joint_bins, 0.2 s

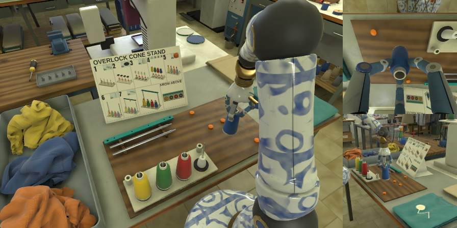R joints 5 24 -32 110 16 50 -104, 424 -219 169, 1 0 -100, 51 86 0, 38, tips 0 -27 146, 23 13 146, -24 14 146. Torso joints 541. Base. Camera 28 261 732, 63 -33 -70, -47 -88 -1

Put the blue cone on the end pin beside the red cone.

110 103 124 135 111 142 152 42 128 128 128 128 128 128 128 128 128 128 128 128 128
